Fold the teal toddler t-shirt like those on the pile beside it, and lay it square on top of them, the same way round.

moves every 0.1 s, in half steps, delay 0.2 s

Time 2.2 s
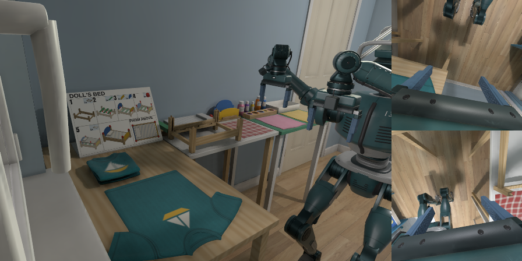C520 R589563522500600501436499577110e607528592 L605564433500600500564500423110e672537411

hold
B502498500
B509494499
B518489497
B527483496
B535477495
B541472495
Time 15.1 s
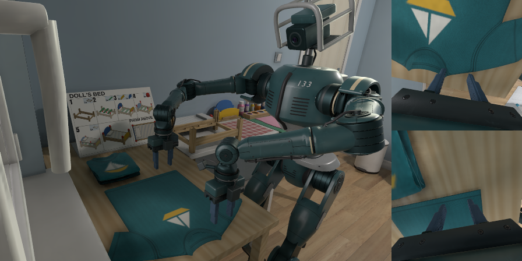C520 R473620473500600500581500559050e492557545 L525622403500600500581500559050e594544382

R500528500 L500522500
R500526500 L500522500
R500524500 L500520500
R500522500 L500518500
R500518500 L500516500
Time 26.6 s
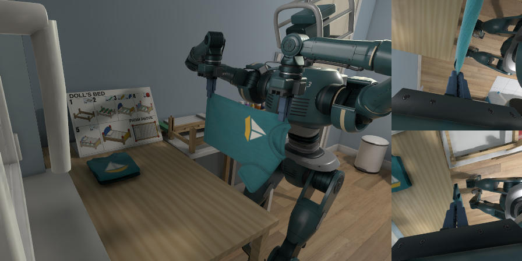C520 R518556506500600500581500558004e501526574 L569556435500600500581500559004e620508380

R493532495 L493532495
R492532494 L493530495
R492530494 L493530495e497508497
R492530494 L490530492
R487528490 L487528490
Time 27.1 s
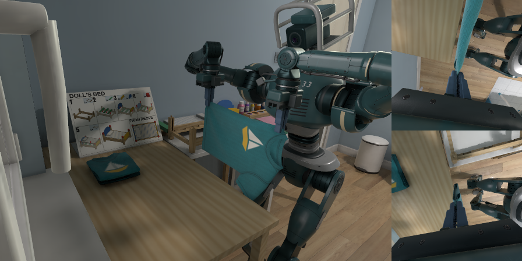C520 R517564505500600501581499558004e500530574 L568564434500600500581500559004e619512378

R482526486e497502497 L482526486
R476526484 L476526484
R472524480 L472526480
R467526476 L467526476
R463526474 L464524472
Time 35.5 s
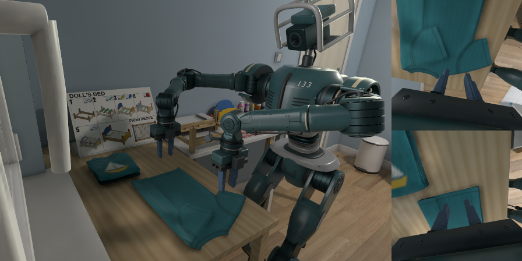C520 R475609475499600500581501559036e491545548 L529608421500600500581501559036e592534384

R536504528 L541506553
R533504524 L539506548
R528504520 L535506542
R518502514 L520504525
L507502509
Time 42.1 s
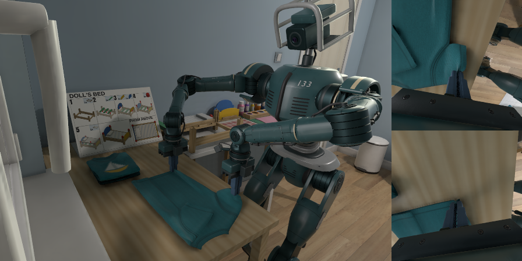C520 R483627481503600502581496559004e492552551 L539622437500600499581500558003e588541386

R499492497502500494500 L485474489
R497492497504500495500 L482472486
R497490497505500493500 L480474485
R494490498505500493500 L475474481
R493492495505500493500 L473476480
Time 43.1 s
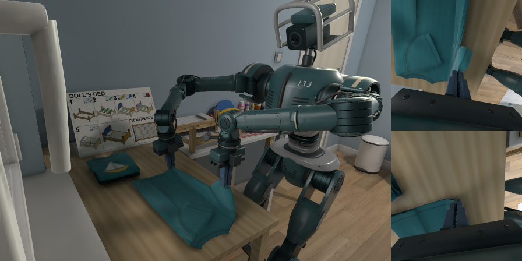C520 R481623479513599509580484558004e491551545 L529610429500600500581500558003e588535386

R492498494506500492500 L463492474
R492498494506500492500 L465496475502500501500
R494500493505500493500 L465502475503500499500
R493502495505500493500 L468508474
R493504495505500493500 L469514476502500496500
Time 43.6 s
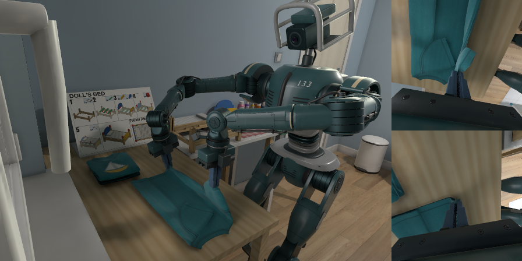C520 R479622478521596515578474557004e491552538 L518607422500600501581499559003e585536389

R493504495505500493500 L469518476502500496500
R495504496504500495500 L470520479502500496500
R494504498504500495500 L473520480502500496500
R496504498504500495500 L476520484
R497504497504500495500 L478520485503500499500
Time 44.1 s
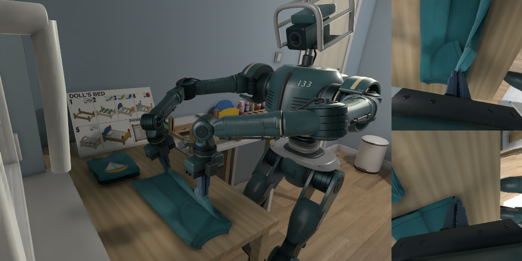C520 R477623476527594519576467555004e492553533 L510611415504600503581495558003e580540393

R497504497503500497500 L480522485
R496504498503500497500 L482522486501500498500
R496506498502500496500 L484522487501500498500
R498506499502500496500 L485522489501500498500
R498504499503500497500 L487524490501500498500
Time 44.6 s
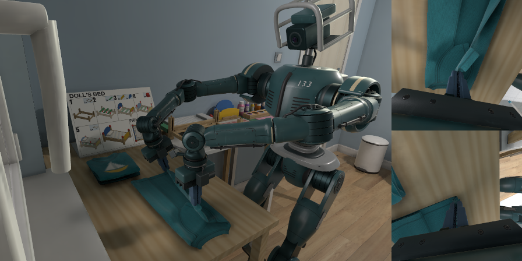C520 R476624476530593522575462554004e492554528 L505616412506600504581493558003e575546399

R498504499503500497500 L487524490501500498500
R498506499502500496500 L489522491
R501506498502500496500 L490522492501500498500
R499504497 L490522492
R498502499503500499500
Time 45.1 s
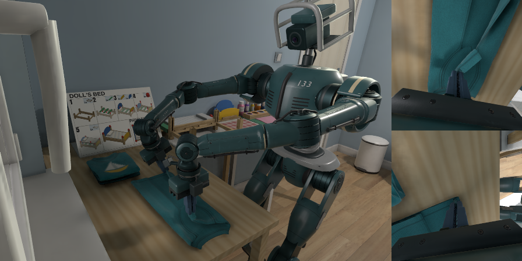C520 R476625476533591524574459554004e493556525 L502622409508600505581491558003e571551405

L498504499
L500500500500500500500
hold
hold
hold
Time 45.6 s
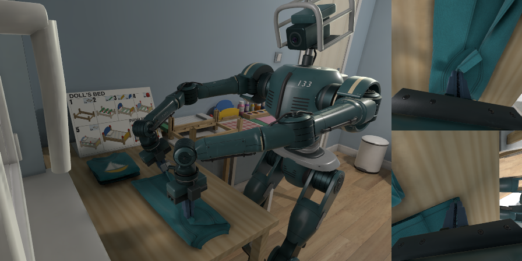C520 R476626475534591525574458553004e494556524 L500625408508599506581490558003e569553408

hold
hold
hold
hold
R500500500500500500522 L500500500500500500527
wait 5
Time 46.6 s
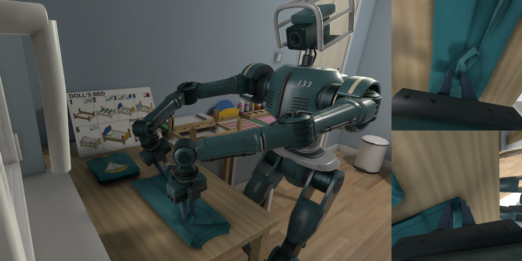C520 R475626475534591525574458553021e494556524 L500625408508599506581490558021e569553408

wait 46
L498500499
R495500496497500501500 L493502497499500502500
R489498491496500505500 L485502494498500504500
R484498487495500507500 L482502491497500503500
R480498485494500508500 L480500490496500505500
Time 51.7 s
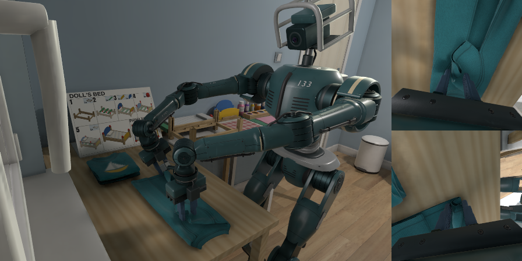C520 R475626475533591524574459553026e494556523 L499625408507600506581491558030e569554409

R476500484492500510500 L479500489496500505500
R475500483491500511500 L477498488495500507500
R475500483490500513500 L476498490495500507500
R476498484490500513500 L479496489495500507500
R478494485490500513500 L483490493495500507500e496496509
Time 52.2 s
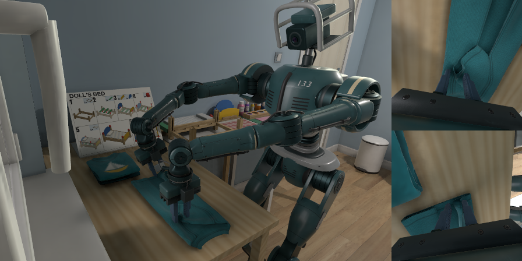C520 R469625471525595518577469556026e494555522 L494625405503600502581496559030e565555417

R484488487490500513500 L489482495495500507500
R487476490489500515500 L493472497496500505500
R490466492489500515500 L495464502496500505500
R493462495490500513500 L496462505496500505500
R496466498494500510500 L497466503498500506500
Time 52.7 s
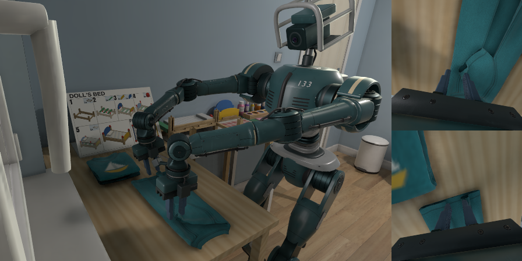C520 R464622467513599509580484558026e493553526 L490620404498600498581503559030e565553417

R500468500495500507500 L498470504498500504500
R502470501496500505500 L500472506
R502470501497500503500 L501472507499500502500
R503472503497500503500 L503474508499500502500
R505474504497500503500 L503476508499500502500
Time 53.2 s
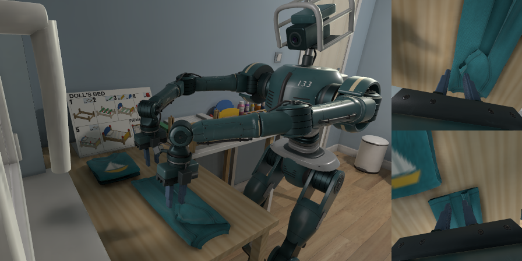C520 R464613467505600504581494558026e491548532 L490612405494600496581507558030e567546410

R505476504498500504500 L503478508499500502500
R505478504498500504500 L503480508499500502500
R506480502497500503500 L503482508499500502500
R507482505497500503500 L505484509499500502500
R508484506 L505486509
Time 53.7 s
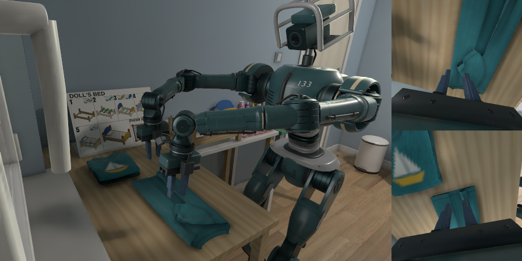C520 R465606468502600501581498559026e491545536 L491606407492600495581509558030e570542407

R505488504499500502500
L502496501
R500500500
hold
hold
hold
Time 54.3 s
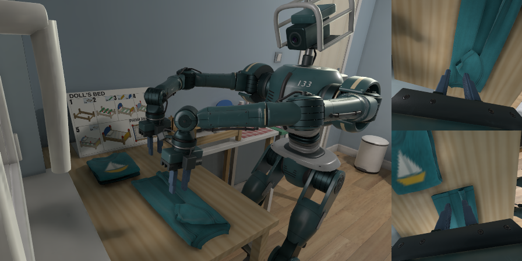C520 R466603469500600500581500559026e491543539 L492603409492599494581510558030e571539405

B502498499
B508492496
B516483492
L497504501498500499500 B524475489
B529471487
B529471487
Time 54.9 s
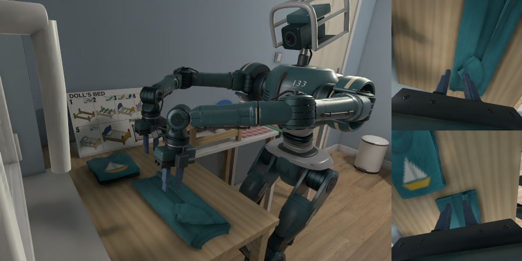C520 R460603472500600500582500557026e487543541 L484603411491599495581510557030e565539406

B525474488
L500498500 B519480491
B511489495
hold
hold
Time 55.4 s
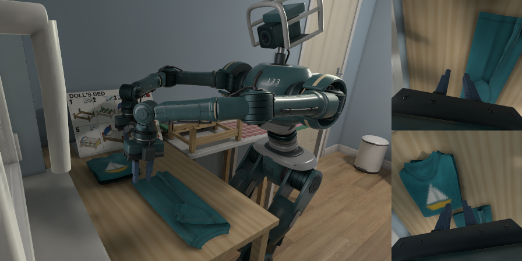C520 R440604482500600500584500554026e469543550 L462604420492599494584510554030e542539412

hold
hold
hold
hold
R509500504499492502507 L499500502500492500503
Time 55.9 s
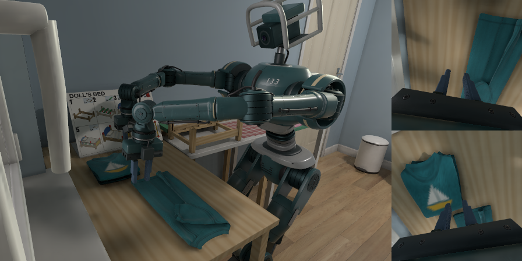C520 R440603482500600500584500554026e469543551 L462603420491599494584510554030e541539412

R516500509498484504500 L499500502501484503500
R520500510498480504500 L498500504501480503500
R520500508500480504500 L497500503501480503500
R522502509500478504500 L496502505502478501500
R521502511500476504500 L497502507502478501500
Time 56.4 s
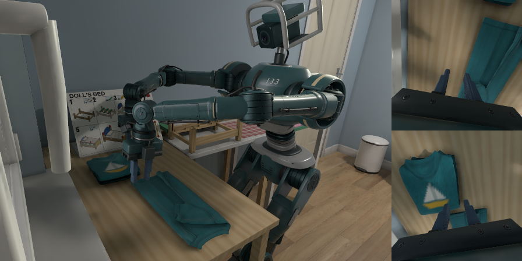C520 R444603483498600499578503563033e469543554 L462603421491599494577511563033e541539412

R524502510498476504500 L496502509501476503500
R527502509498476504500 L496502509503474503500
R527502507500474506500 L496502509503472503500
R527502507500470506500 L495502511503472503500
R528502505500470506500 L495502513501472503500
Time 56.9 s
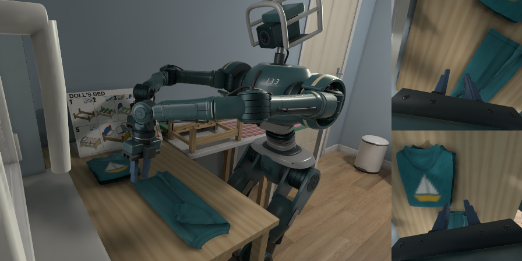C520 R450604486493600497562506578033e469543559 L461604423490599494561511578033e540539414

R528504505498470506500 L492504514501470503500
R527506502498468506500 L491504516503468503500
R526506500500466506500 L492506519503466503500
R528506496500464506500 L492504520502466505500
R526506495500464506500 L492506520502466505500
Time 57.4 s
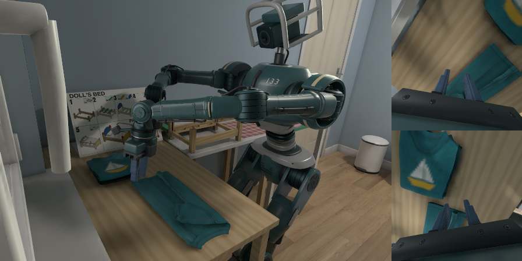C520 R457605487488599493537511592033e470543564 L459605427489599493537510592033e538540416

R522506494501466507500 L492506520502464505500
R522506489501466509500 L491508522502464505500
R522508488503466510500 L491508527503466508500
R522510488503466510500 L490508529503466508500
R523512486503468508500e495496485 L490510529503468508500
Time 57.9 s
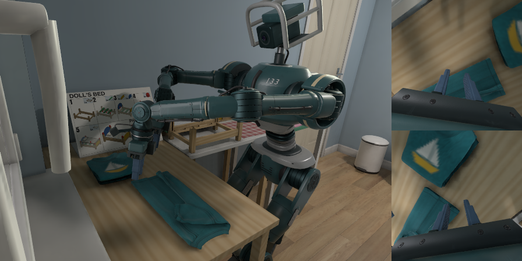C520 R464606485484598489504512599033e470544565 L457607432487599491505509599033e536541420

R523514486503468508500 L491514533501468507500
R519512484503470510500 L493514534501470507500
R519514484503472508500 L491514533501472507500
R519514484503474508500 L492514531501474507500
R519514484503474508500 L492514531501474507500
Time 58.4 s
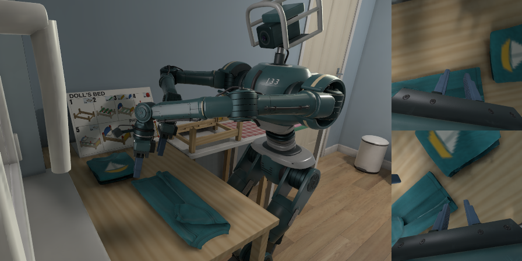C520 R469609482480597487477508597033e470544562 L455609440484598489478507597033e535542424

R517514485501476507500 L492512531501476507500
R517512485502476505500 L492512529502476505500
R515512485502478505500 L494514530502478505500
R515512485502480505500 L495512528502480505500
R515512485502480505500 L493512527502482505500
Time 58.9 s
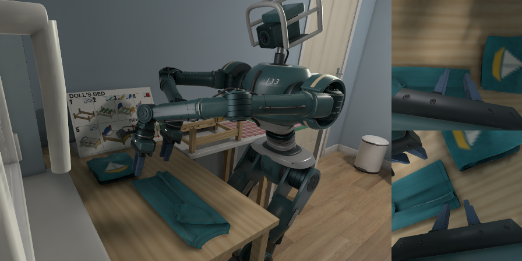C520 R474613477477596484453503588033e469545557 L452613449480597487453503588033e533544431

R512510486502482505500 L492510525500482504500
R506508492500490504500 L496508516501488503500
R502504496
R500500500500500500500 L500500500
hold
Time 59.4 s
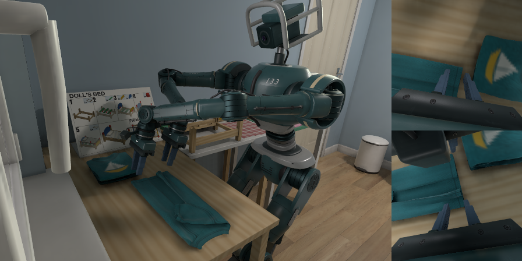C520 R477616474475595482441500581033e469546553 L451616455479597485441500581033e531546437

R500500500 L500500500
R500506500 L500506500
R500514500 L503514499
R499520497 L504518500
R499522497 L504520500
R501522498 L503524499
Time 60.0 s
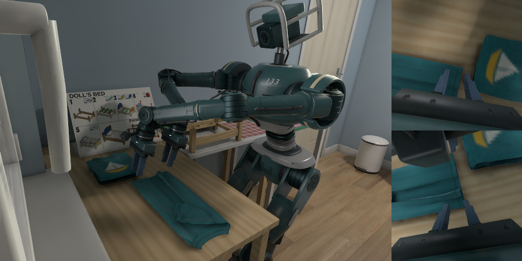C520 R477617474475595482441500581033e469547553 L451617455479597485441500581033e531547437

R501524498 L503526499
R501526498 L502526501
R500526500 L500526500
R500524500 L500524500
R500522500 L500522500
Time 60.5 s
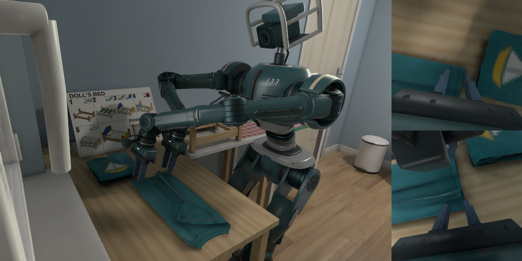C520 R477623473475595482442500581033e469550551 L452623455479597485441500581033e532550437

R500518500 L500520500
R500516500 L500516500
L500510500
R500504500
hold
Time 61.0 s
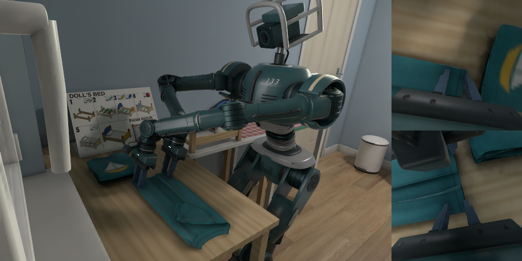C520 R477629473475595482442500581033e469553551 L452628454479597485441500581033e532554439

hold
R500504500500500500497 L503504499498500499497
R501504498
R503504497501500498497 L503506497500500500497
R503504497 L504506495
R503504497500500500497 L504504495501500498497
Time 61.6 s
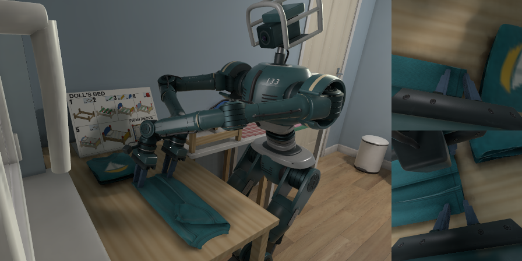C520 R477629473474595482442500581030e469553550 L452629454479596485442500581030e532554439

R503504497 L502504494
R503504497500500500497 L502506494501500498497
R504504495 L504504495
R504504495501500498497 L504504495500500500497
L504506495
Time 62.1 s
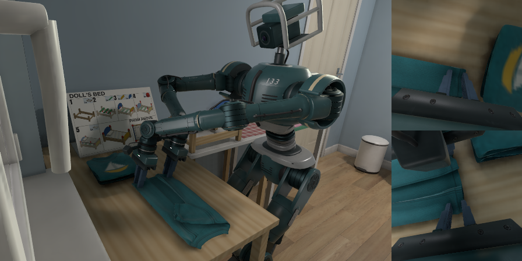C520 R477629472474595482442500581022e469553549 L452629454479597485442500581023e532554438

R502504496501500498497 L504504495498498499497
R503504497 L504504495
R503504497500500500497 L502504494501500498497
R503504497 L502504494
R503504499500500500497 L502506496500500500497
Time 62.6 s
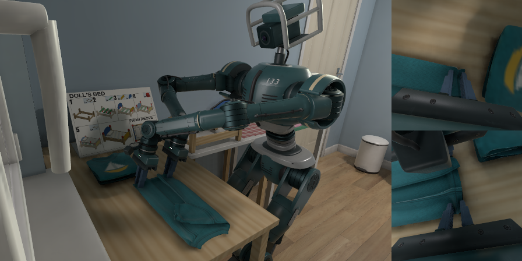C520 R478629471475595482442500581017e469554548 L453629453479596485441500581018e532553436

hold
R500504500501500498497 L501504498500500500497
hold
R500504500500500500497 L501504498501500498497
hold
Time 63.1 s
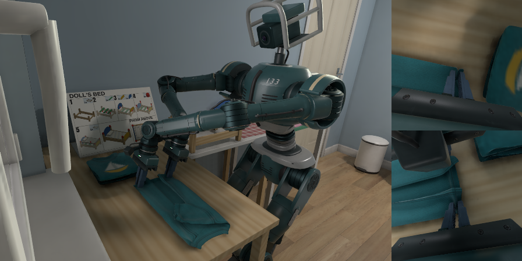C520 R478629471474595482442500581008e469554548 L453629452478596485441500581010e532553435

hold
hold
hold
R500504500501500498490 L500504500498500499490
R500502500
R501492498 L501492498502500501500
